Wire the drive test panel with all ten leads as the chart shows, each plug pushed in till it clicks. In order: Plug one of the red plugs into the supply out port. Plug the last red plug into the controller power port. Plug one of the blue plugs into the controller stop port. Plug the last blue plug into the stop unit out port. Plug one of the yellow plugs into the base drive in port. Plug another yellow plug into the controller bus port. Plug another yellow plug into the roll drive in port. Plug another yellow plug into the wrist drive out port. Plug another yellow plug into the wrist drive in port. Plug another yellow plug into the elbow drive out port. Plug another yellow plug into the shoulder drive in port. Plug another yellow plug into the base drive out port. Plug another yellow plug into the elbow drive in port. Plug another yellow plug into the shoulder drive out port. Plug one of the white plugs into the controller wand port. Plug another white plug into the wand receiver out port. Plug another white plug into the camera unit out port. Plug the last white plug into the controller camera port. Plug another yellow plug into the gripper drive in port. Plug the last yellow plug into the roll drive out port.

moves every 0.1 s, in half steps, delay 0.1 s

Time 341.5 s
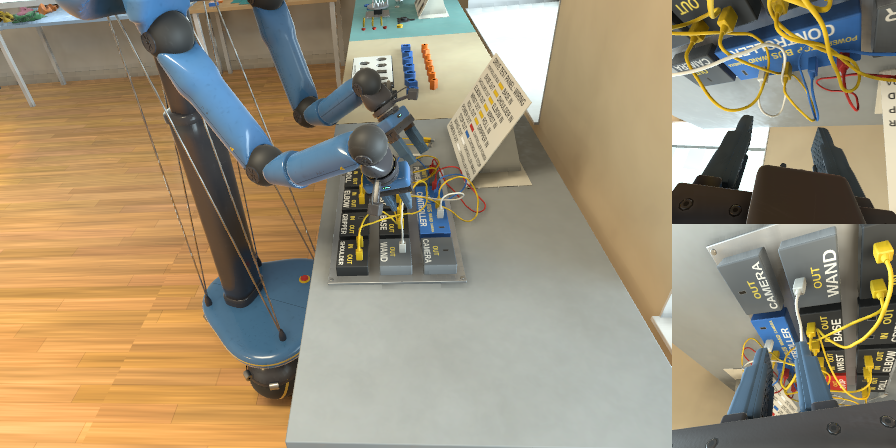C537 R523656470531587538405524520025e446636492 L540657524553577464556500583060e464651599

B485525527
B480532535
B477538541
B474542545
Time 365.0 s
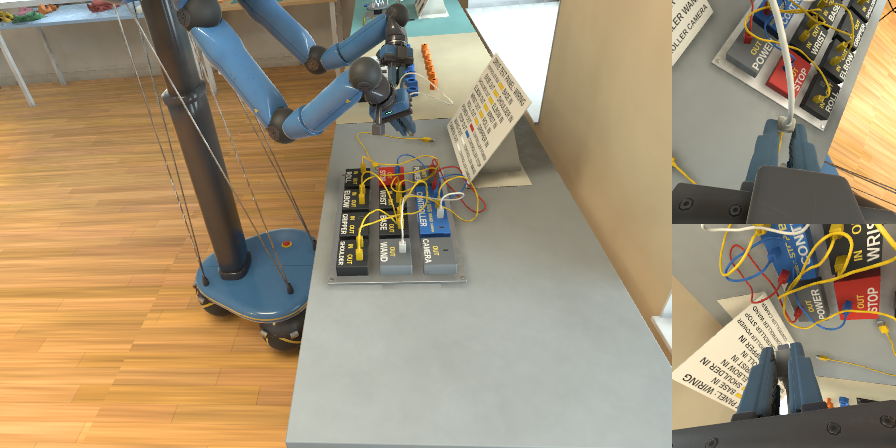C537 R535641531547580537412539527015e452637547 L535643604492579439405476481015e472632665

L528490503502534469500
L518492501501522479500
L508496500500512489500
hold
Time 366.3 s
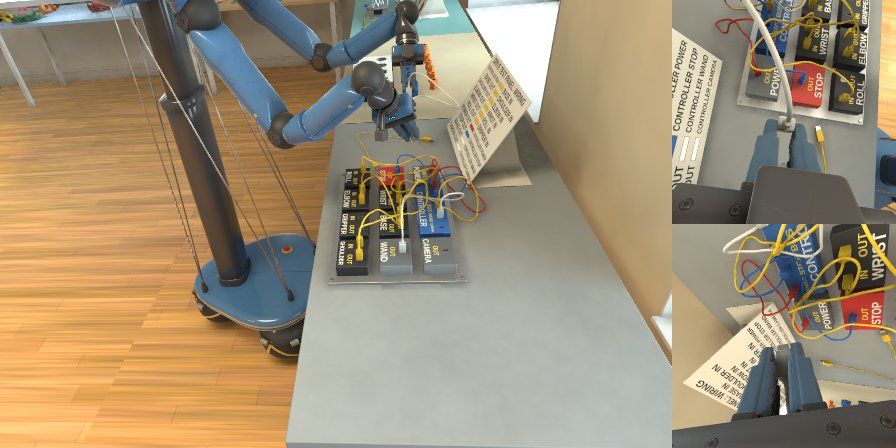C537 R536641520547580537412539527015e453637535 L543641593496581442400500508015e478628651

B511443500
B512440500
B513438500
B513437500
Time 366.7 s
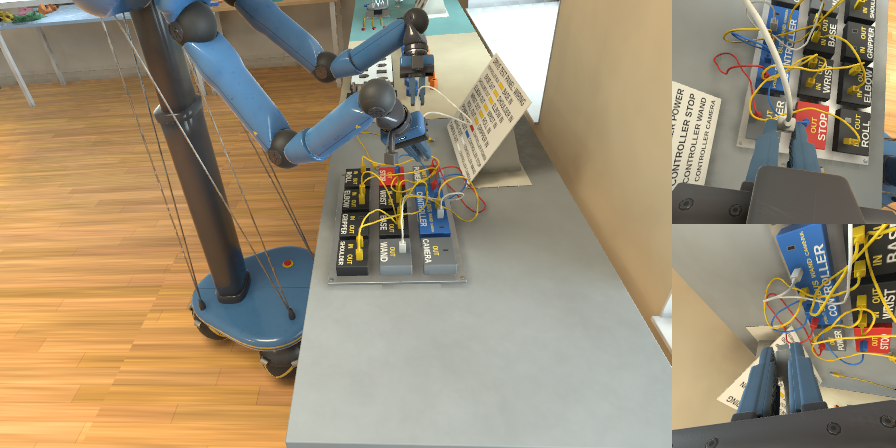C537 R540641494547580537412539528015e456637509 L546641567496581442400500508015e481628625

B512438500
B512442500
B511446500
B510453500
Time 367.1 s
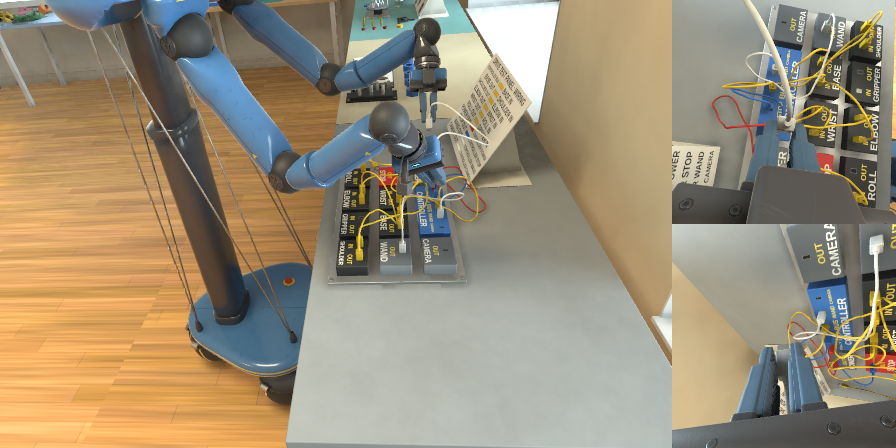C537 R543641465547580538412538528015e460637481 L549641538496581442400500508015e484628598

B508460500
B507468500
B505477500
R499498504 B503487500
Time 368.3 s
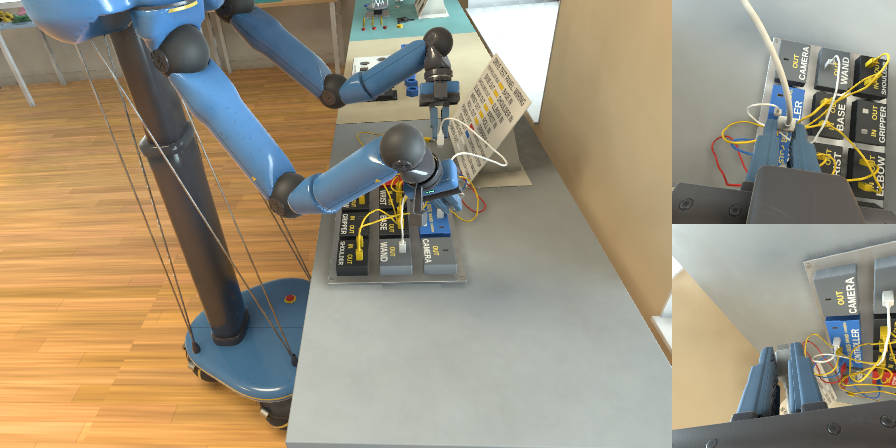C537 R546641444547580537412539528015e463637459 L552641517496581442400500508015e487628576

hold
hold
hold
hold
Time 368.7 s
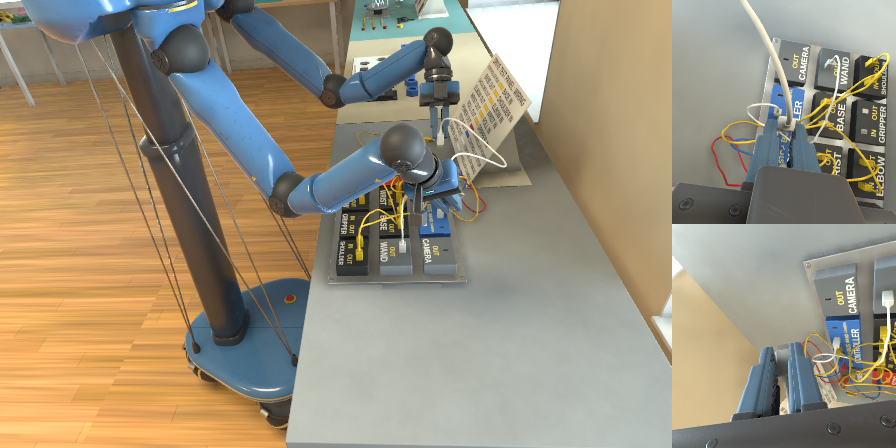C537 R546641444547580537412539528015e463637459 L552641517496581442400500508015e487628576

R500504508501498501500 L500504492
R503512523501496504500 L498510479
R508528549504494510500 L499522455
R512544573504490516500 L499536432500498500500
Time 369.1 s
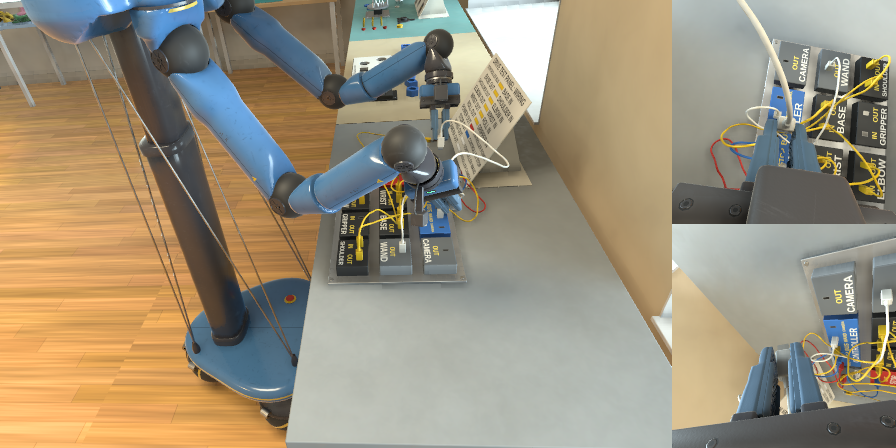C537 R546642446545581538411537527015e463638460 L552642514495581442400500508015e487627575

R512560573504488518500 L499554421
R509570562504488521500 L499568424
R505574544504488521500 L499578446
R502576527503488520500 L498582473
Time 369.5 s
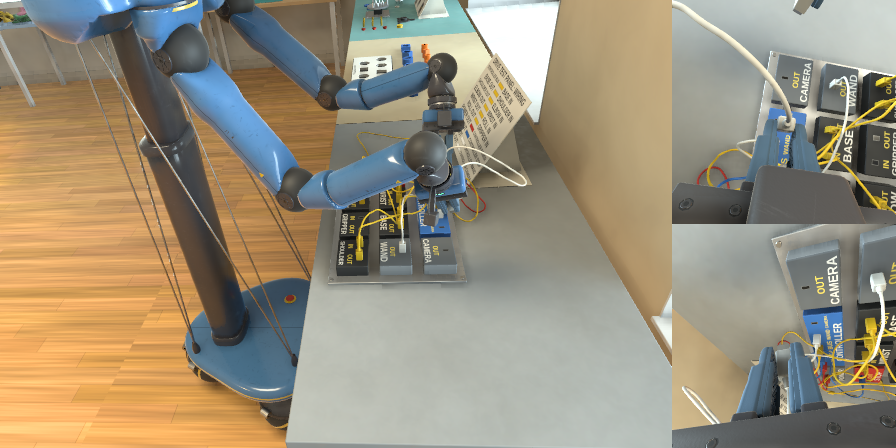C537 R549657462527585546404521519015e466638468 L552656497495581442400500508015e485625567

R499576518503488520500 L498584490
R500574517502488518500 L500580497
R500566514500490517500 L500570500
R500552511500494514500 L497558500
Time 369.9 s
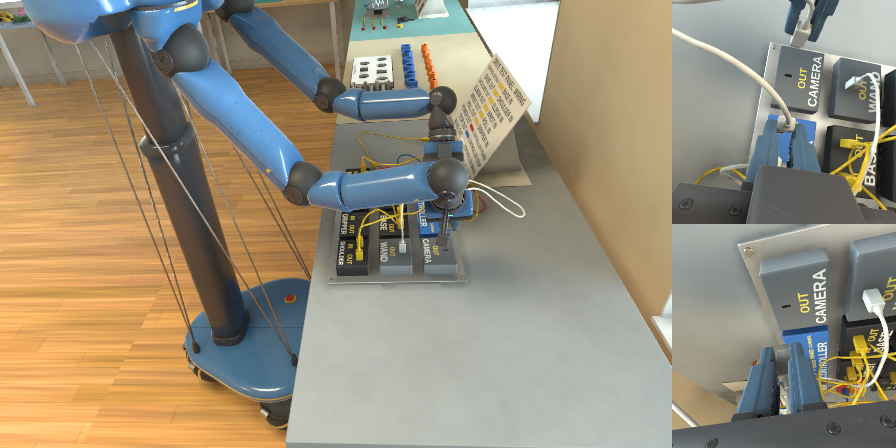C537 R549673466512586549401508511015e470636468 L551672494496581442400500507015e484626566

R500532506500496508500 L497536500
R499514501 L500516500
R497504500 L499504501
R499502501500500500500
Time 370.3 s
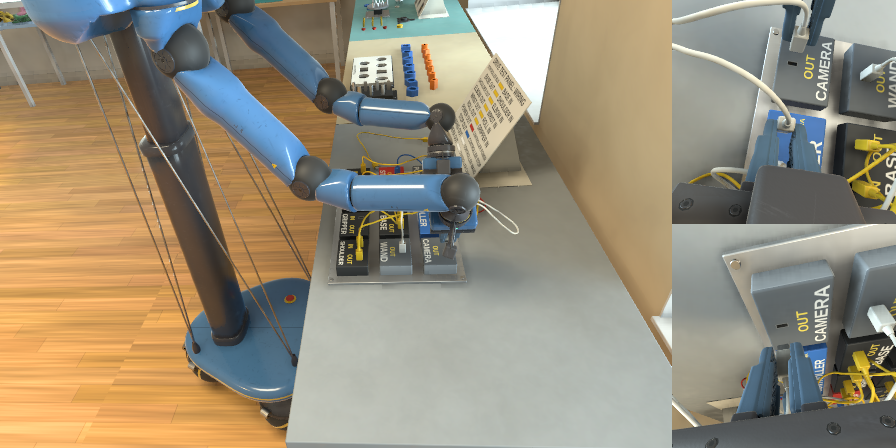C537 R549681468504587550400500507015e473633468 L551681494496581442400500507015e484626566

hold
R500498500 L500500500
hold
hold
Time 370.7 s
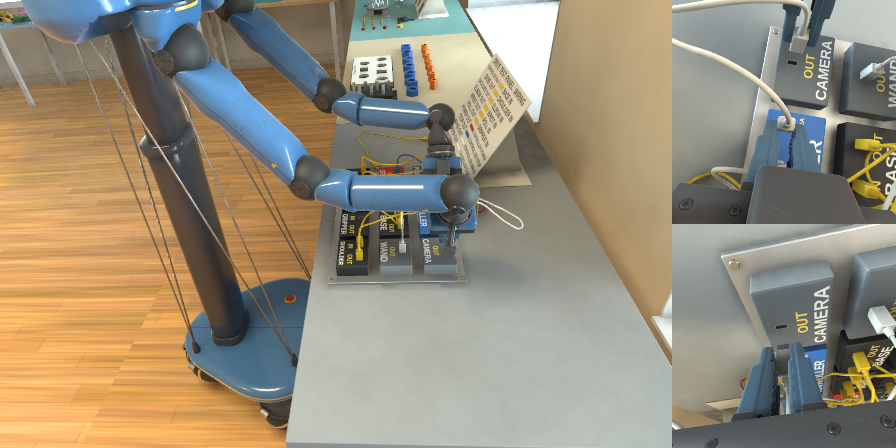C537 R549681468504587550400500507015e473633468 L551681494496581442400500507015e484627566

hold
hold
hold
hold
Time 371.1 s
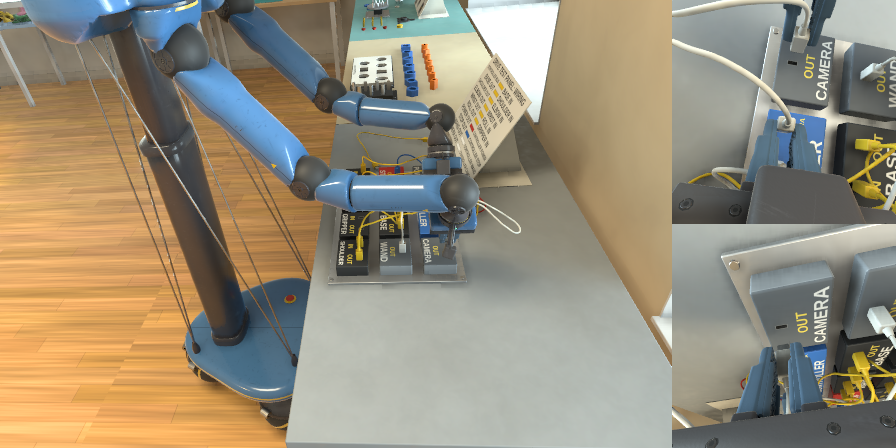C537 R549681468504587550400500507015e473633468 L551681494496581442400500507015e484627566

hold
hold
hold
R499514501 L499514501
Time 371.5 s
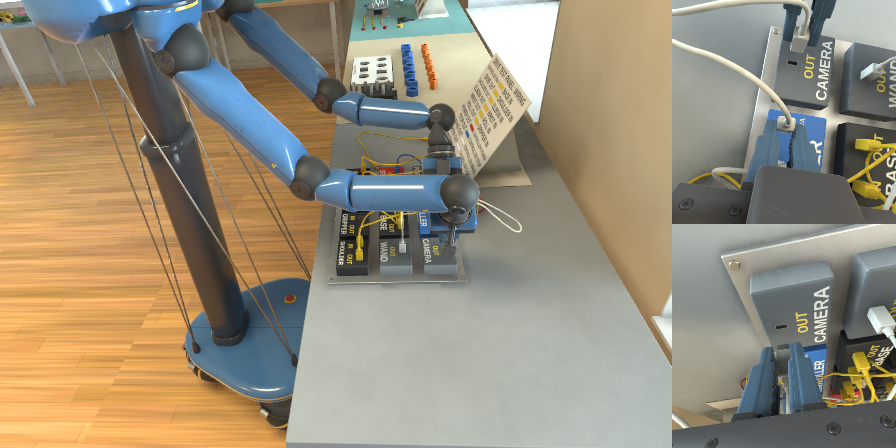C537 R549681468504587550400500507015e473633468 L551681494496581442400500507015e484627566

R499526501499500501500 L497526503
R499528501 L496528501
R501522501 L497526500
R500518500 L497522500500498500500
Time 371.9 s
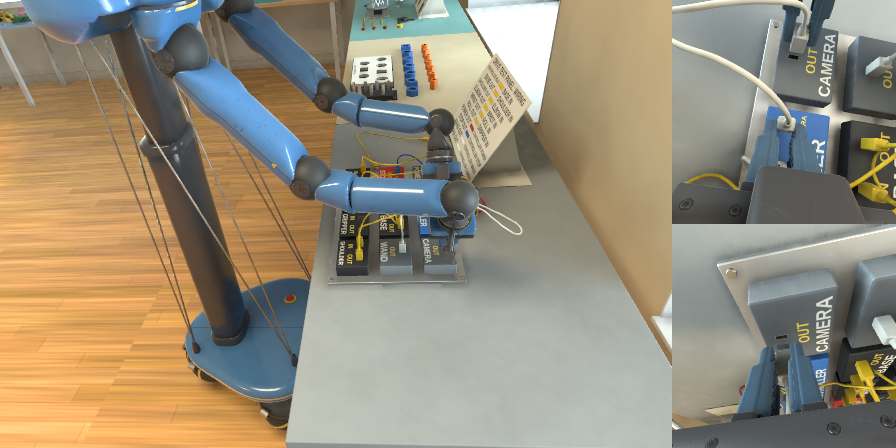C537 R549686468503587550400499507015e473633469 L551685495496581442400500507015e484626566

R500516500 L499520501
R500512500 L497516500
R500510500 L497518500
R500510500
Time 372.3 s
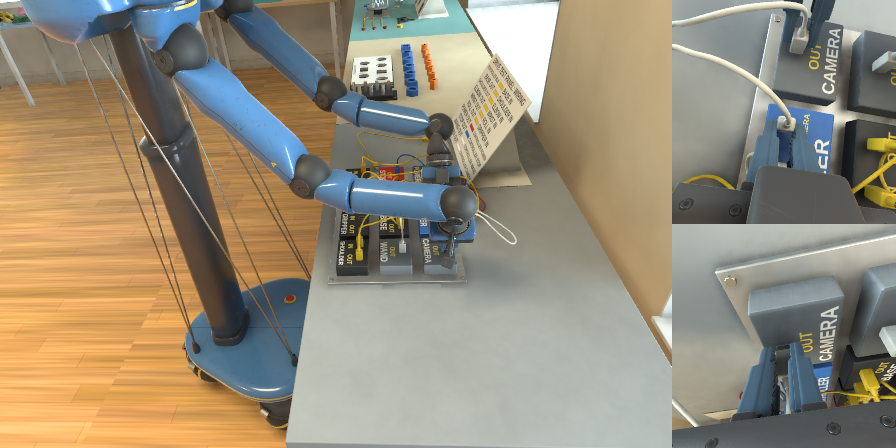C537 R549688468504587550400500507015e473632468 L551687495497581442400501507015e484626566

hold
hold
L499514499501500501500
hold
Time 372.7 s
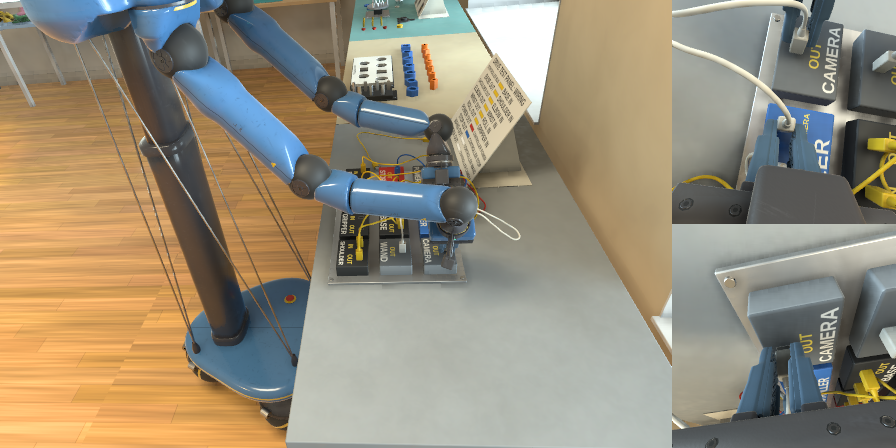C537 R549688468504587550400500507015e473633468 L551688495497581441400501507015e484626566

hold
hold
hold
R500514500500500503500
R500518500
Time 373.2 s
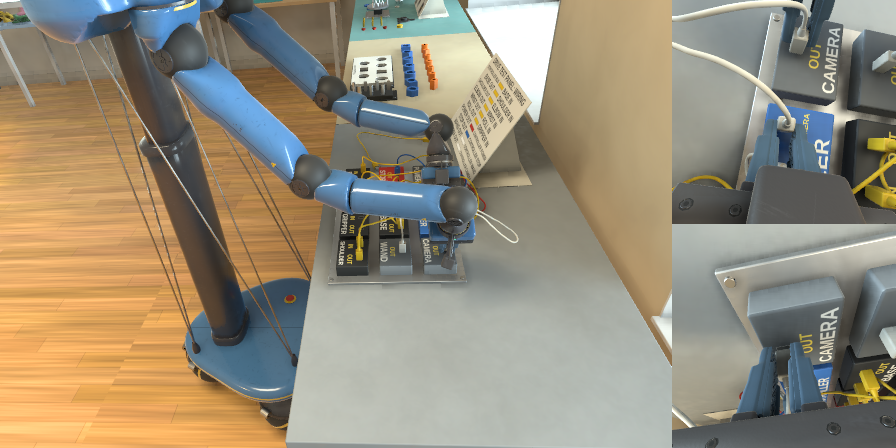C537 R549688468504587550400500507015e473633468 L551688495496581441400500507015e485625566

R500522500499500504500
R500524500499500504500
R500518500
hold
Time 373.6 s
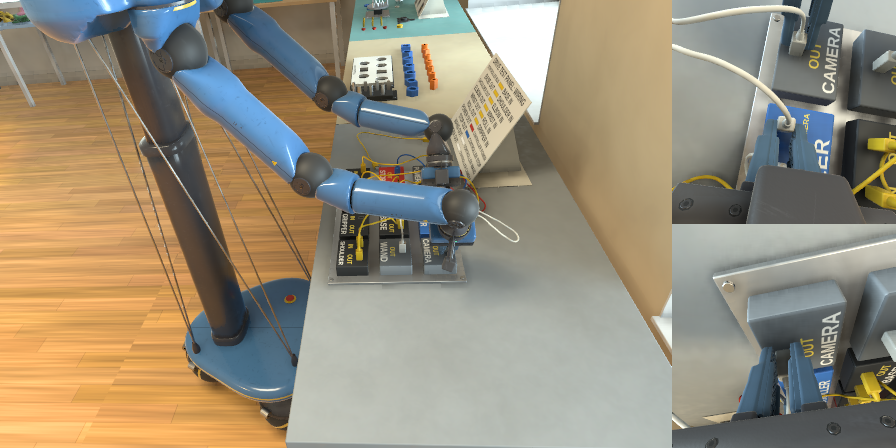C537 R549690468502586550400499507015e475631468 L551688495497581441400501507015e485625566

hold
hold
L499508499
L499504499
hold
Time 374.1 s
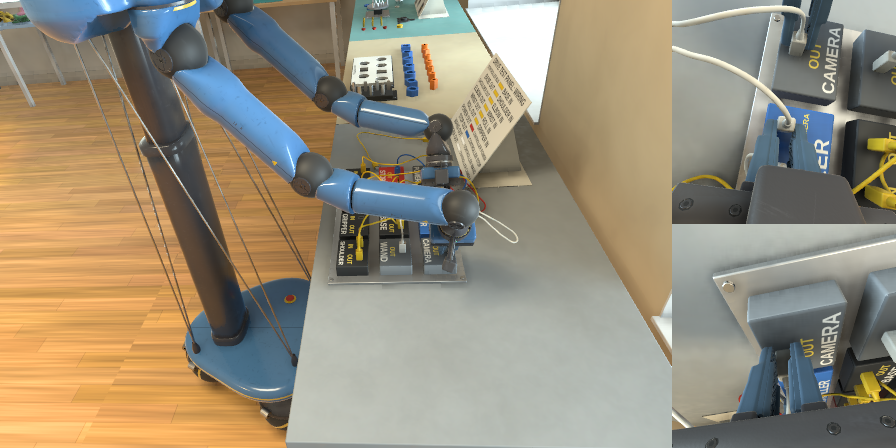C537 R549690468502586551400499507015e475631468 L551688495497581442400501506015e484626566

R500518500497500503500 L499504499
hold
hold
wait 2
L501508499
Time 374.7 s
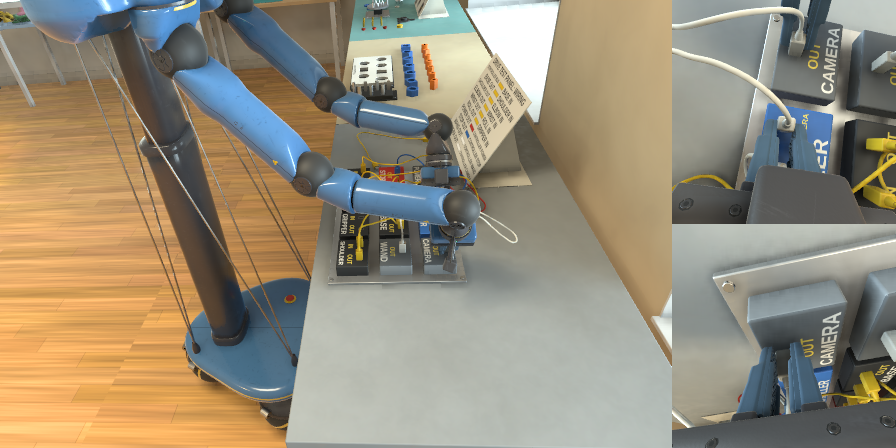C537 R549690468502586551400498506015e475631468 L551687495497581442400501506015e484626566

L501510499
hold
L500510500
L501510499
hold
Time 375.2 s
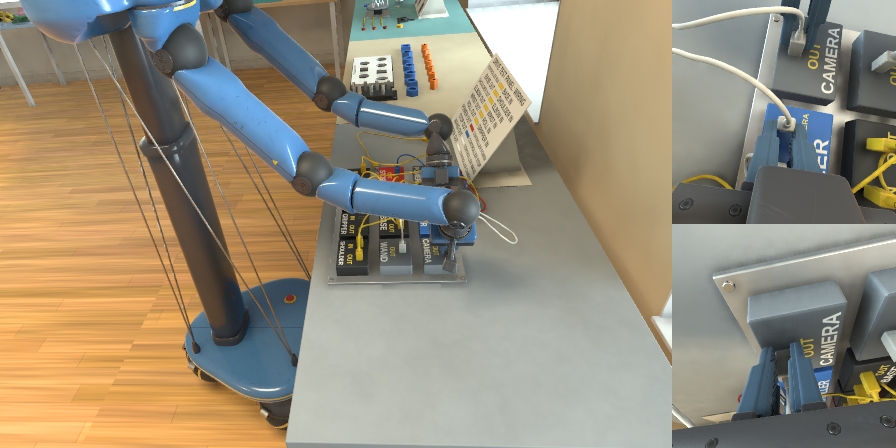C537 R549690468502586551400498506015e475631468 L551688495497581441400501507015e484626566

hold
L500510497
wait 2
L501510499501502501500
hold
L500510497
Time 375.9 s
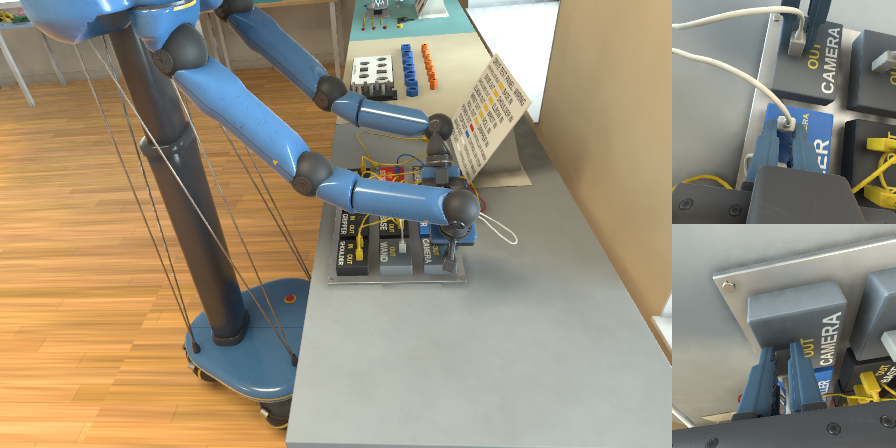C537 R549690468502586551400498506015e475631468 L551688495496581442400500507015e485625566

L497510497
L497510500
L499510501
hold
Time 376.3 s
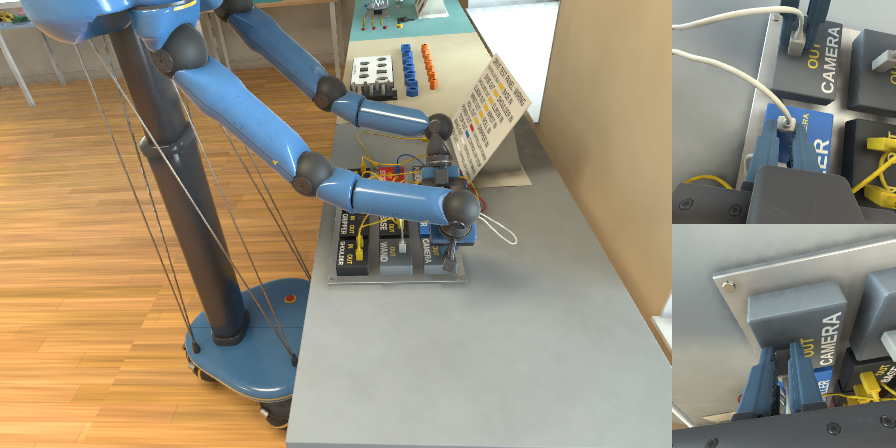C537 R549690468502586551400498506015e475631468 L551688495497581442400501507015e484626566

hold
L500512503
L501512501
L503510500
hold
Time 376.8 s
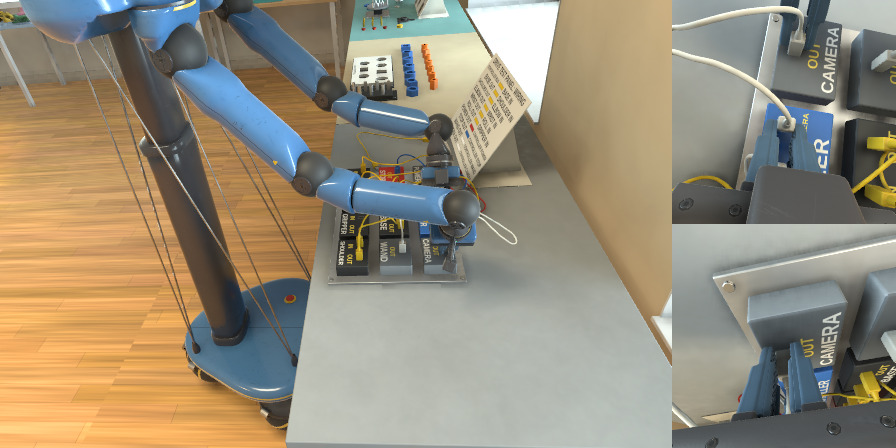C537 R549690468502586551400498506015e475631468 L551688495496581441400501507015e485625566

L501510499501500501500
L503512497
L501510496
L500510497
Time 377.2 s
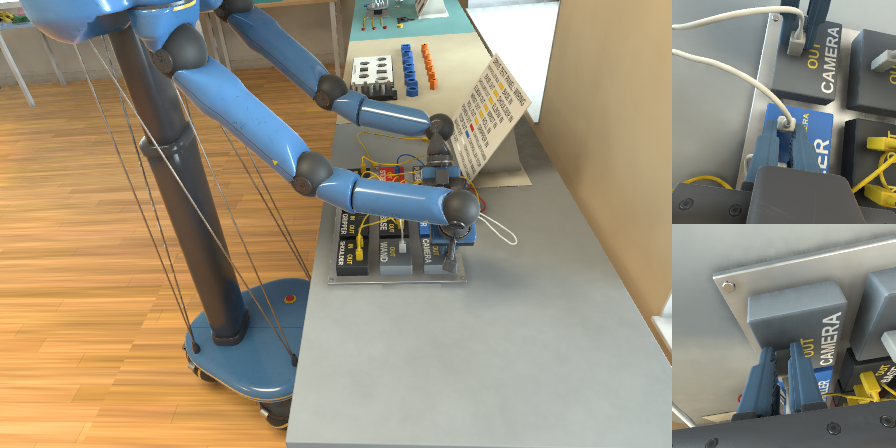C537 R549690468502586551400498507015e475631468 L551688495495581442400500508015e485624566

hold
hold
L501510499501502501500
hold
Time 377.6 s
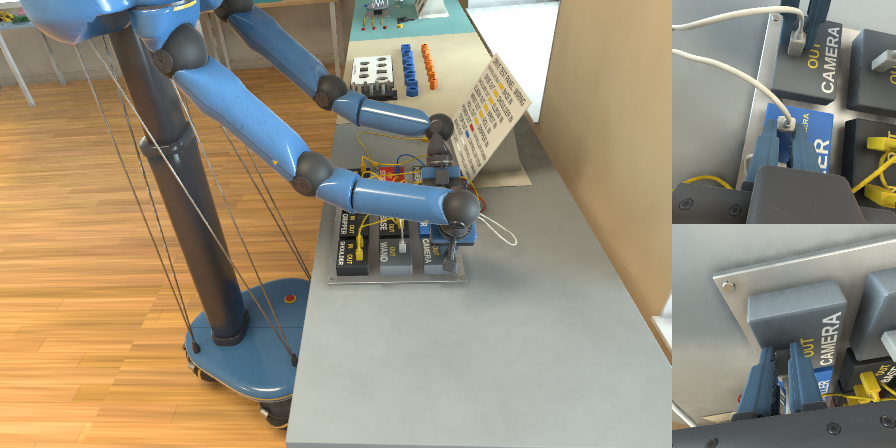C537 R549690468502586551400498506015e475631468 L551688495496581442400500507015e485625566

hold
L499510499
L496510496
hold
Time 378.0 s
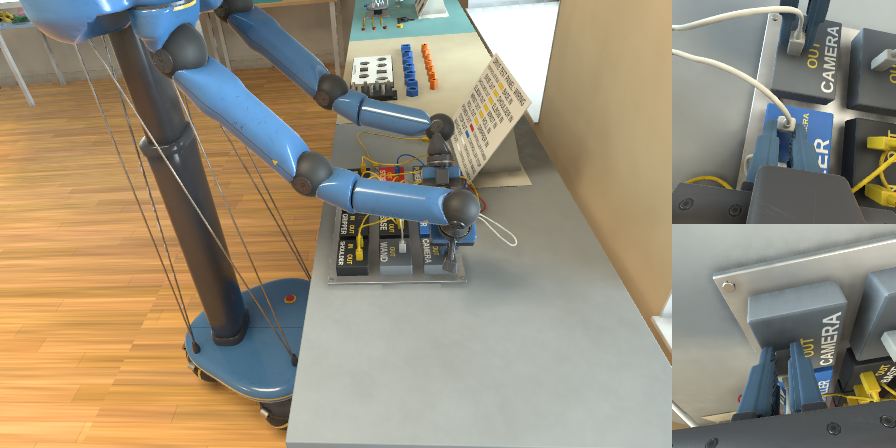C537 R549690468502586551400498506015e475631468 L551688495495581442400500508015e485624566

L494512497
L491512497
L490512499500502503500
hold
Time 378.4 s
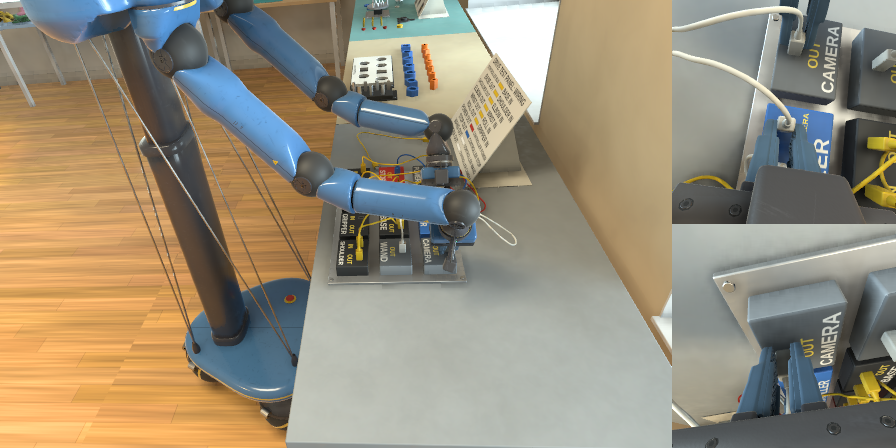C537 R549690468502586551400498506015e475631468 L551688495497581442400501507015e484626566

L490512502
hold
L494512500501500504500
L497512500503496506500
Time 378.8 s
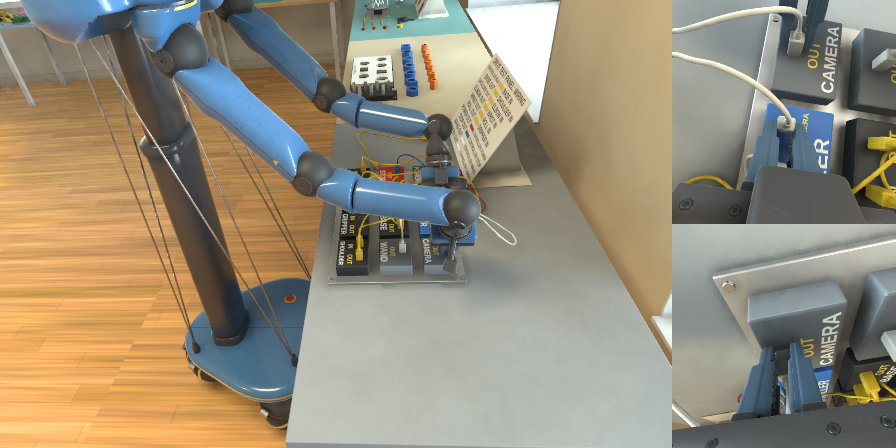C537 R549690468501586551400498506015e475631468 L551688495497581441400502508015e484627566

L500512500501496504500
L503514500501496504500
L506512500
L503512500
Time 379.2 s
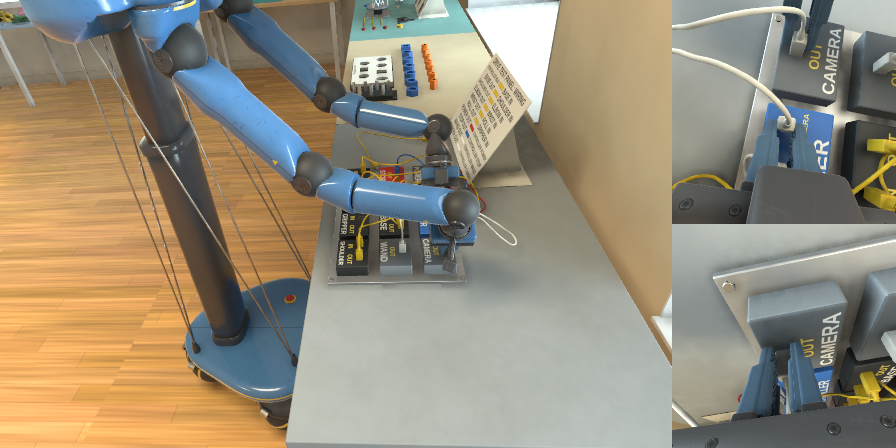C537 R549690468502586551400498507015e475631468 L551688495497581441400500505015e484626566

L500510500
L500510500501502499500
hold
L501510499501502501500
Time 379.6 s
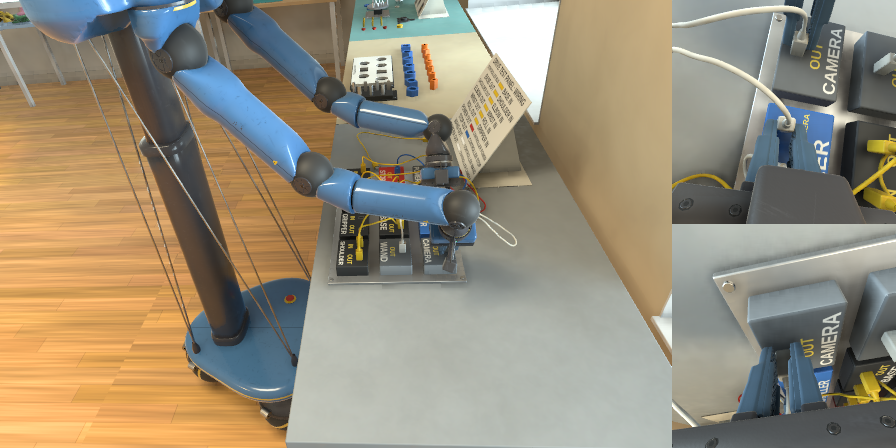C537 R549690468502586551400498506015e475631468 L551688495497581441400500505015e484626566

hold
L501512499
hold
L501514499500500503500
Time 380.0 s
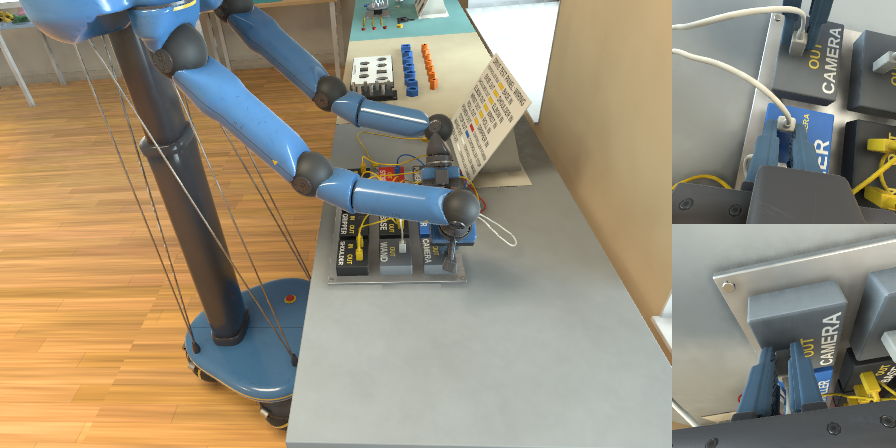C537 R549690468502586551400498507015e475631468 L551688495497581441400500506015e485625566

L501516499
L500518500
L499518499501502501500
L499520499501502504500
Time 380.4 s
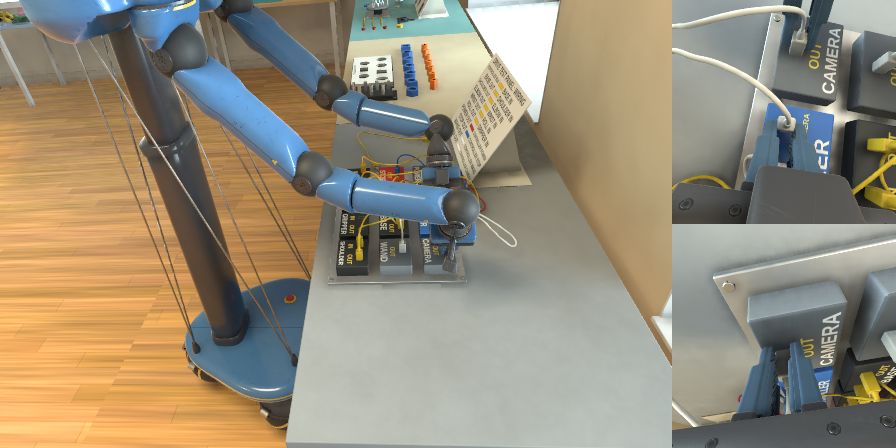C537 R549690468502586550400498507015e475631468 L551688495496580441400499506015e485625566

hold
L499520499
L499522499500500503500
hold
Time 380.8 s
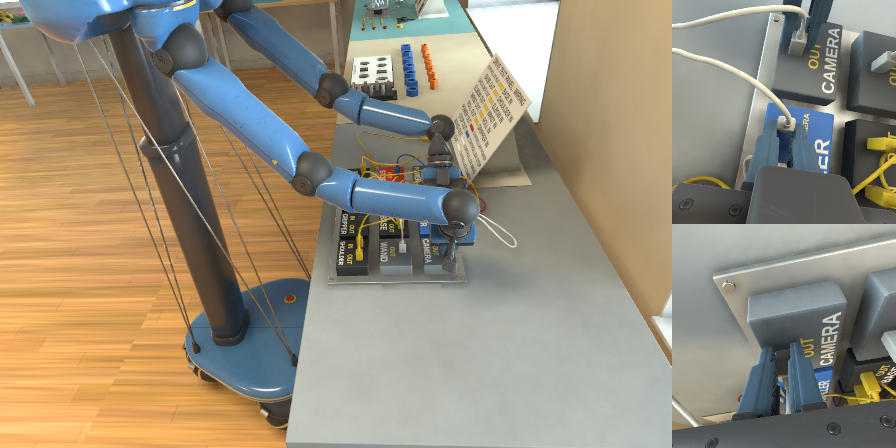C537 R549690468502586550400499507015e475631468 L551688495495580440400498507015e486623566

L499520499
hold
L499520499501502504500
L499518499
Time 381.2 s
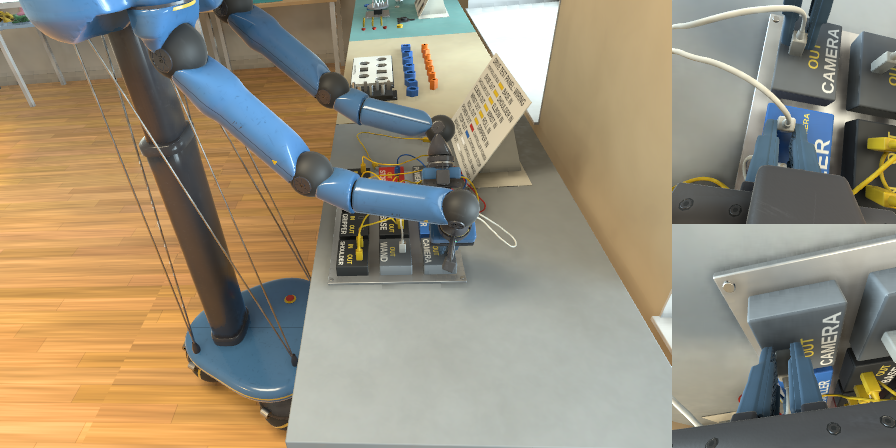C537 R549690468502586550400499507015e475631468 L551688495494579439400498507015e487623566

L499514499
L497512497501500501500
hold
hold
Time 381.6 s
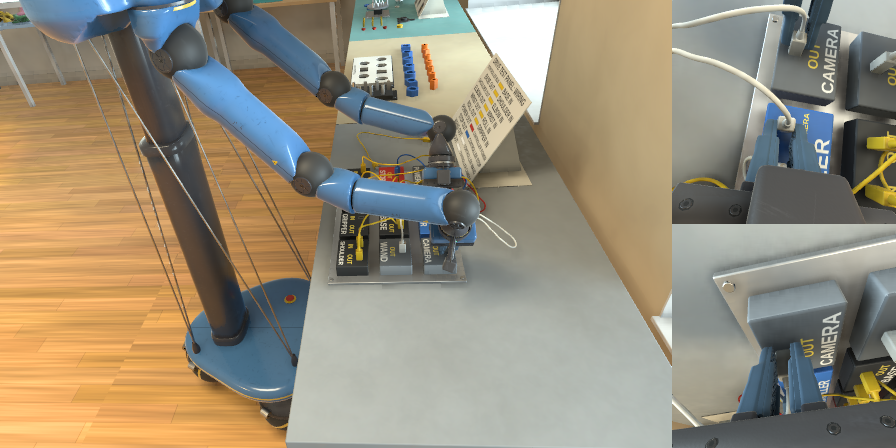C537 R549690468502586551400498507015e475631468 L551688495493579439400497507015e487623566

L499510499
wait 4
L499512496
L497512497
L496510499
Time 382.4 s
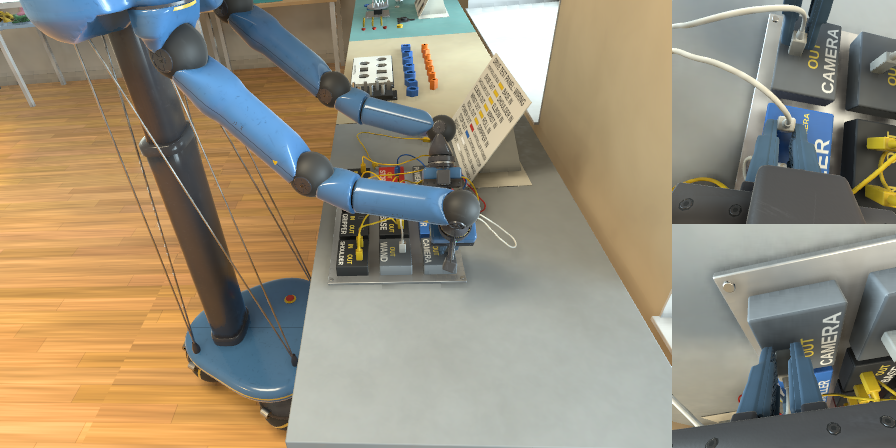C537 R549690468502586551400498506015e475631468 L551688495493579440400497507015e487622566

hold
L497512500
hold
L499510501
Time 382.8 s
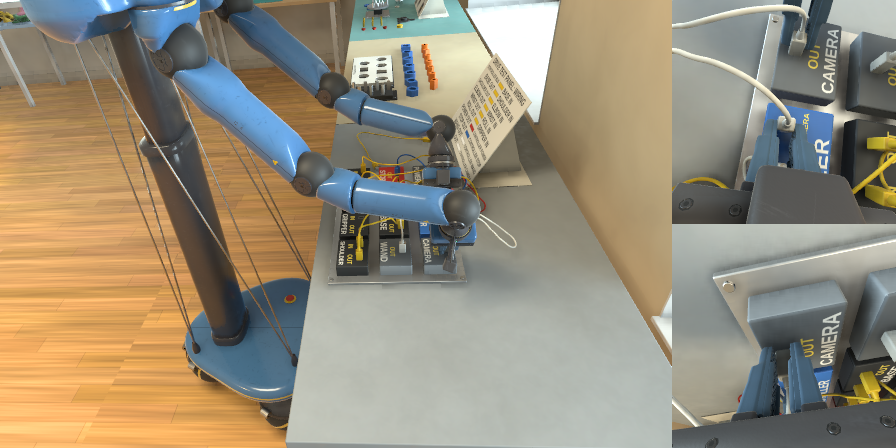C537 R549690468502586551400498506015e475631468 L551688495493579439400497507015e487623566

hold
L500512500
L503512500
L501510499
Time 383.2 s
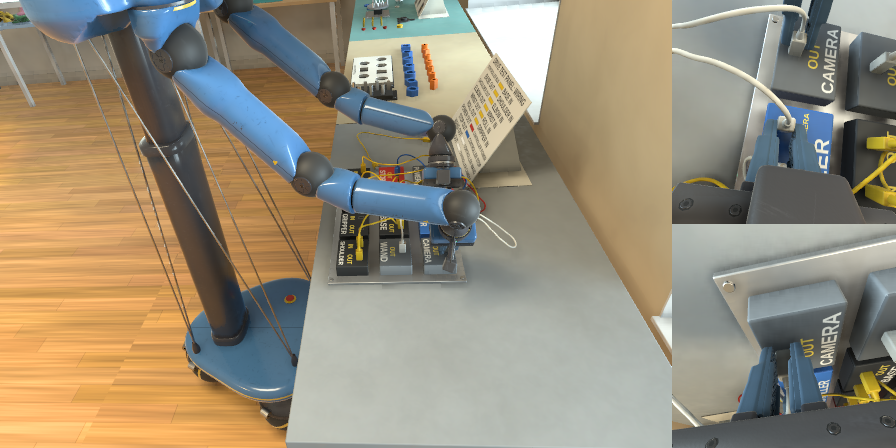C537 R549690468502586551400498507015e475631468 L551688495493579439400497507015e487623566

hold
L503510497
L503510494
L500510494
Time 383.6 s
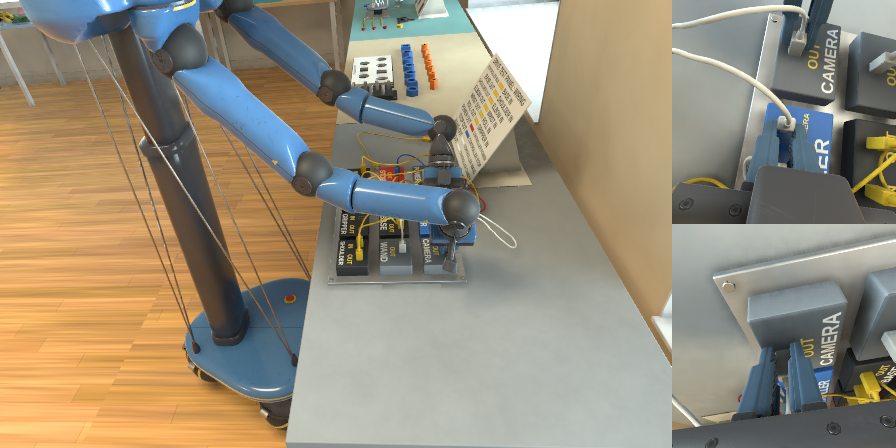C537 R549690468502586550400498507015e475631468 L551688495492579440400496507015e488622566

hold
L499510493
L497510494
L494510494
